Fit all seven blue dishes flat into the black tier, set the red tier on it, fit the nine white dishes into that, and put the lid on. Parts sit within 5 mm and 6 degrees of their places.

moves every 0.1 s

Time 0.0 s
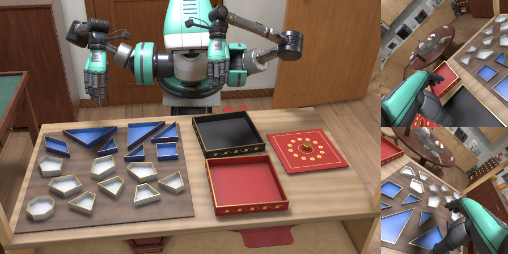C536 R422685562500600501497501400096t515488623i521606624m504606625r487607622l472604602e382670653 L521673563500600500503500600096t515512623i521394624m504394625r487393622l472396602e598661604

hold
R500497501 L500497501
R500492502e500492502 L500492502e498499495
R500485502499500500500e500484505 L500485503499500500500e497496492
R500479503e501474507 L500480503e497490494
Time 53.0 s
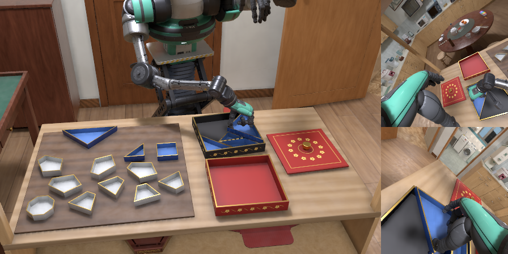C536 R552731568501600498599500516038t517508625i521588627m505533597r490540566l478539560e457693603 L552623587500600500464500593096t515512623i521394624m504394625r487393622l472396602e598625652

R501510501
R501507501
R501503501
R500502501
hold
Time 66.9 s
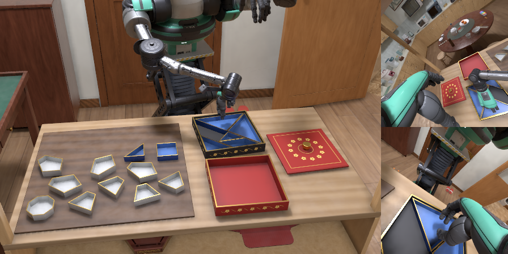C536 R532723578499600501496499600016t515531624i524563625m506561625r490540566l479539559e467664591 L552623587500600500464500593096t515512623i521394624m504394625r487393622l472396602e598625652

R482496489500519499500t500501500i500498500m500499500l501500500
R481499489500520499500t500501500i500499500
R481500489500520500500t501508498i499494499m500497499r500500498l500500499
R482500489501520500500t500499500i500499500m500501500r500500501l500500501
R482499489500519500500t500505499i500497499m500498499r500500499l500500499e469500497
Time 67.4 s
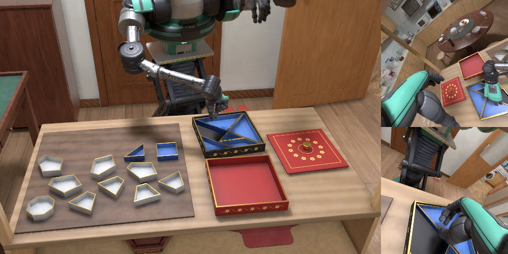C536 R524722572500600500528500596008t516536623i523560625m506558624r490540565l479539559e449666587 L552623587500600500464500593096t515512623i521394624m504394625r487393622l472396602e598625652

R482499489500520500500t499497502i501501501m500503501r500500501l500500501e468498498
R482500489500520500500t500503500i500499500m500499500r500500499l500500499
R482500489500520500500t500497501i500501501m500502501r500500501l500500501
R482500489500519500500
R482499489500519500500
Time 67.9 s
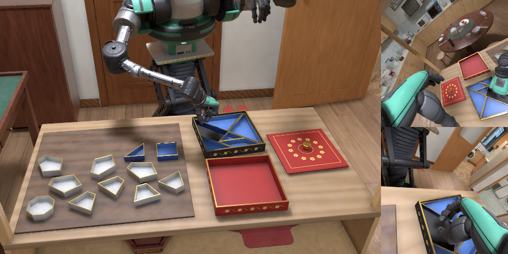C536 R514722566500600500563500578012t515534624i524561626m506560625r490540566l479539560e433666588 L552623587500600500464500593096t515512623i521394624m504394625r487393622l472396602e598625652

R482499489500520499500m500501500
R482500489500520499500
R482500489500520500500
R482499489500519500500
R482499489500519500500e475494508
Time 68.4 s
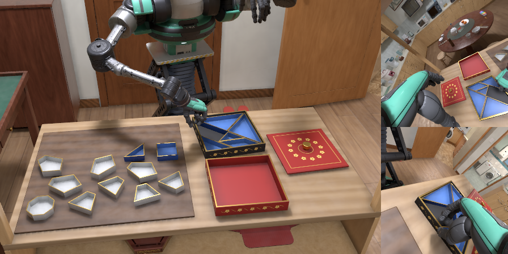C536 R504722560500600500586500551013t515533624i524561626m506561625r490540566l479539560e419666591 L552623587500600500464500593096t515512623i521394624m504394625r487393622l472396602e598625652

R482500489500520500500e476493508
R482500489500520500500
R482500490500520500500
R482499489500520500500
R482499489500519500500
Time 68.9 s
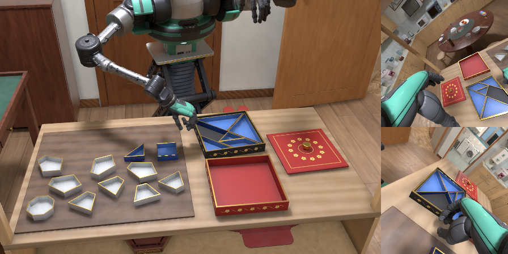C536 R496722555500600500598500521013t515533624i524561626m506561625r490540566l479539560e407663596 L552623587500600500464500593096t515512623i521394624m504394625r487393622l472396602e598625652

R482500489500519500500
R483500489500520500500
R483500489500520500500
R482500489500520500500
R482500489500519500500
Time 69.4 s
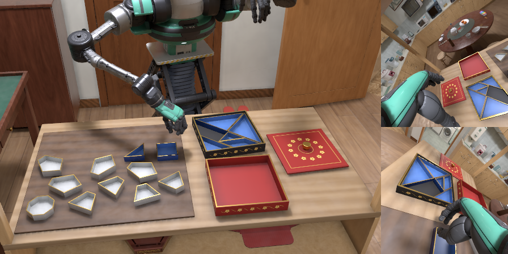C536 R486722548500600500598500482013t515533624i524561626m506561625r490540566l479539560e398660601 L552623587500600500464500593096t515512623i521394624m504394625r487393622l472396602e598625652

R482500489500519500500
R482499489500520500500
R482499489500520500500
R483499489500520500500
R483500489500519500500
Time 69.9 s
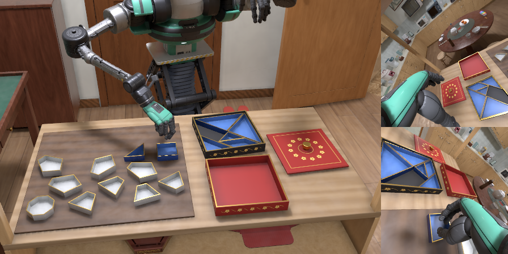C536 R477722542500600500586501449013t515533624i524561626m506561625r490540566l479539560e392658606 L552623587500600500464500593096t515512623i521394624m504394625r487393622l472396602e598625652

R482500489500520500500
R482500489500520500500e494493505
R482500489500520500500
R483499489500520500500
R482500490500520500500
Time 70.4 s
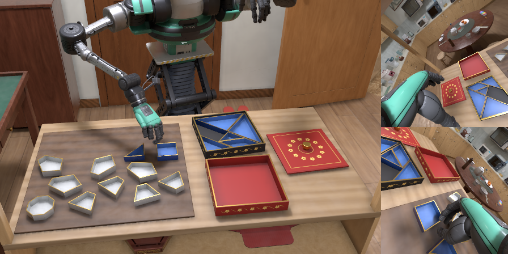C536 R469722537500600500565501424013t515533624i524561626m506561625r490540566l479539560e389656608 L552623587500600500464500593096t515512623i521394624m504394625r487393622l472396602e598625652

R482499489500519500500
R483500489500519500500
R483500489500520500500
R482500489500520500500
R482500489501520501500
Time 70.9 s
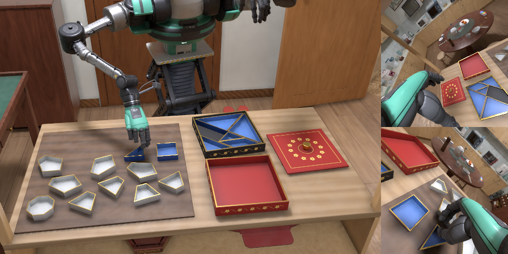C536 R458722531500600500532501405013t515533624i524561626m506561625r490540566l479539560e388656610 L552623587500600500464500593096t515512623i521394624m504394625r487393622l472396602e598625652

R484502490501517501500
R488504492500514500500
R492508495500510500500
R495510497500506500500
R497507499500503500500
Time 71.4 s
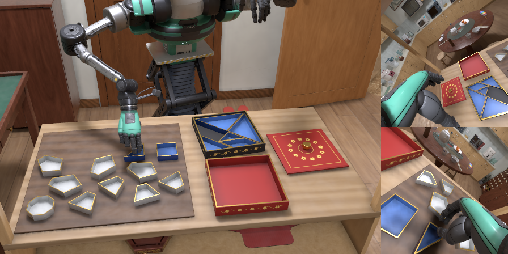C536 R454726527500600501513501401013t515533624i524561626m506561625r490540566l479539560e389657609 L552623587500600500464500593096t515512623i521394624m504394625r487393622l472396602e598625652

hold
R500500500
hold
R500501500
R500504500
R501509500
R501516500499499501500
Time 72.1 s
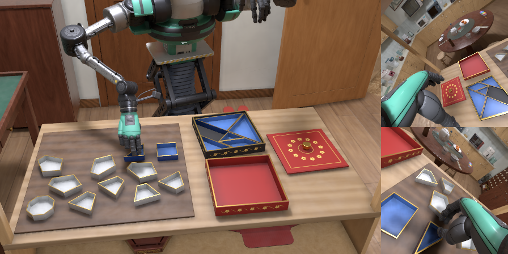C536 R453728527500600501512501401013t515533624i524561626m506561625r490540566l479539560e390658608 L552623587500600500464500593096t515512623i521394624m504394625r487393622l472396602e598625652

R501521499
R500518499
R500511500
R500504500
R500502501
